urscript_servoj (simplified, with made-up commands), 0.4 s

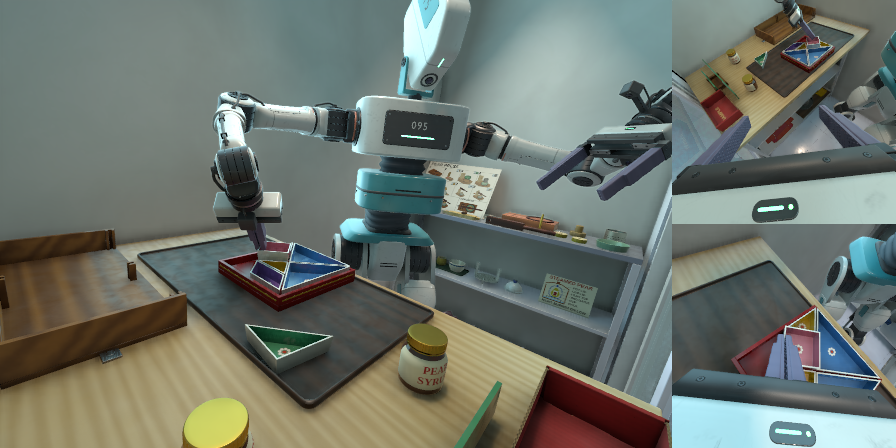R joints 90 60 -111 77 112 -106 17, 334 -415 69, -64 10 -76, 6 99 8, 2. L joints 68 54 -42 87 -65 90 -52, 502 200 281, 6 -74 -67, -100 -6 -2, 128. Torso joints 351. Camera 1070 -329 321, -96 12 -25, 10 99 9
right: servoj([1.5785, 1.0452, -1.9433, 1.3429, 1.9500, -1.8562, 0.2954])
right: rq_move(252)
left: servoj([1.1886, 0.9378, -0.7363, 1.5256, -1.1394, 1.5765, -0.9148])
left: rq_move(0)
set_torso([0.351])

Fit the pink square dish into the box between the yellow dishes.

right: servoj([1.5321, 1.0323, -1.9436, 1.3181, 1.9416, -1.8140, 0.2767])
right: rq_move(255)
left: servoj([1.1884, 0.9384, -0.7360, 1.5269, -1.1391, 1.5761, -0.9143])
